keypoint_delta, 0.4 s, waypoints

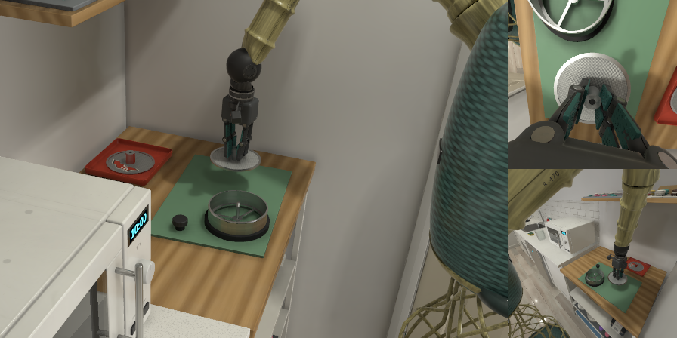R 16 740 1435, -1 100 0, -91 -1 41, 21. Base. Camera 860, 4 48 87, 100 -8 0

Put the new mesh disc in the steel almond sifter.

R511501336485500517520500481 B500500500
